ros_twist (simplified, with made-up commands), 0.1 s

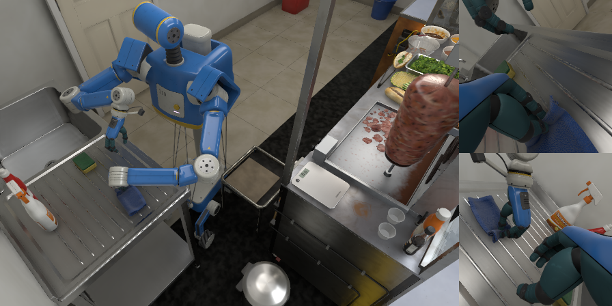R 410 -65 1021, 2 -1 -100, 100 3 2, 42, tips 15 18 124, 21 75 125, 4 75 126. L 526 23 914, 0 0 -100, 25 97 0, 2, tips 14 -34 125, 21 -50 125, 5 -51 125. Base. Camera 902 817 2026, -54 -34 -77, -53 85 -1

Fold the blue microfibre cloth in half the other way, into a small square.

right_twist: {linear: {x: 0.000, y: 0.000, z: 0.000}, angular: {x: 0.00, y: 0.00, z: 0.00}}
right_gripper: {position: 0.042}
right_thumb: {thumb_x: 0.000, thumb_y: 0.000, thumb_z: 0.000}
right_index: {index_x: 0.000, index_y: 0.000, index_z: 0.000}
right_middle: {middle_x: 0.000, middle_y: 0.000, middle_z: 0.000}
left_twist: {linear: {x: 0.010, y: 0.039, z: 0.049}, angular: {x: -0.14, y: 0.01, z: 0.01}}
left_gripper: {position: 0.000}
left_thumb: {thumb_x: 0.000, thumb_y: 0.000, thumb_z: 0.000}
left_index: {index_x: 0.000, index_y: 0.000, index_z: 0.000}
left_middle: {middle_x: 0.000, middle_y: 0.000, middle_z: 0.000}
cmd_vel: {linear: {x: 0.000, y: 0.000}, angular: {z: 0.00}}
